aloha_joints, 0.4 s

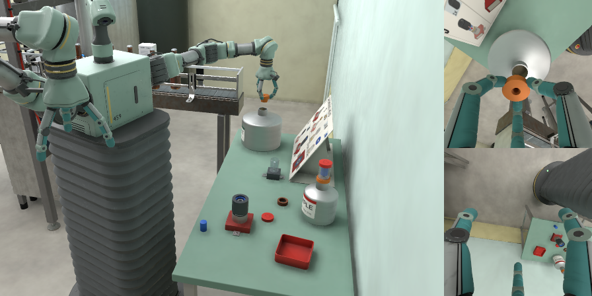R joints -2 133 17 105 -81 110 77, 344 -391 1282, 0 0 -100, 0 100 0, 142, tips 0 -82 147, 71 41 147, -71 41 147. L joints 107 96 -101 59 -133 116 -166, 239 775 1016, 0 0 -100, 0 -100 0, 39, tips 0 24 145, 25 -16 145, -25 -15 146. Torso joints 419. Base. Camera 1044 -887 1680, -47 75 -46, 84 54 1
[1.866, 1.675, -1.759, 1.024, -2.319, 2.017, -2.891, 0.28, 0.000, 0.024, 0.145, 0.025, -0.016, 0.145, -0.025, -0.015, 0.146, -0.031, 2.313, 0.303, 1.832, -1.413, 1.922, 1.345, 1.00, 0.000, -0.082, 0.147, 0.071, 0.041, 0.147, -0.071, 0.041, 0.147, 0.419, 0.000, 0.000, 0.000]

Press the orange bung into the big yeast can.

[1.934, 1.711, -1.898, 1.103, -2.246, 1.907, -2.783, 0.17, 0.000, -0.010, 0.124, -0.019, 0.011, 0.109, 0.020, 0.011, 0.108, -0.031, 2.314, 0.303, 1.831, -1.413, 1.923, 1.344, 1.00, 0.000, -0.082, 0.147, 0.071, 0.041, 0.147, -0.071, 0.041, 0.147, 0.418, 0.000, 0.000, 0.000]
